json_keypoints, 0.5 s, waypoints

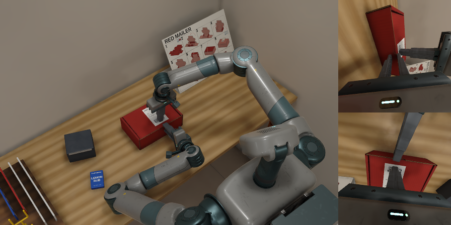R 657 -14 94, 10 0 -99, -4 100 0, 0. L 605 -15 77, 93 -11 -35, 36 2 93, 20. Base. Camera -232 549 1413, 52 -36 -77, -57 -82 0
{"right": {"points": [644.8, -14.5, 213.2, 657.7, -24.3, 93.9, 657.0, -4.3, 93.8]}, "left": {"points": [493.7, -1.9, 119.5, 612.4, -14.7, 95.8, 598.1, -15.3, 58.4]}, "base": [0.0, 0.0, 0.000]}

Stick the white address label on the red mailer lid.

{"right": {"points": [643.8, -47.1, 280.2, 659.5, -88.3, 160.9, 656.4, -4.1, 161.1]}, "left": {"points": [493.8, 74.1, 174.5, 613.2, 43.6, 146.4, 569.9, 41.1, 79.0]}}
